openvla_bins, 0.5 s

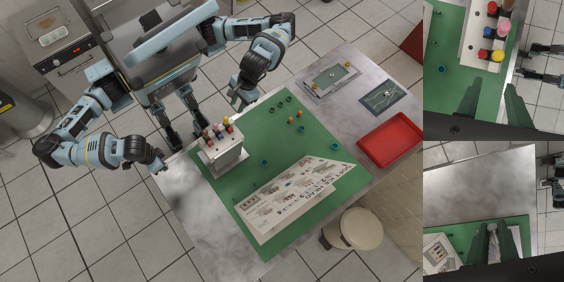R -190 100 1019, 28 37 89, -55 -69 46, 15. L 96 -132 977, -17 51 84, -56 -76 34, 34. Base. Camera 1180, -6 -37 -93

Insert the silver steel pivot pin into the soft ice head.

145 117 131 128 128 128 0 128 128 128 128 128 128 78 128 128 128
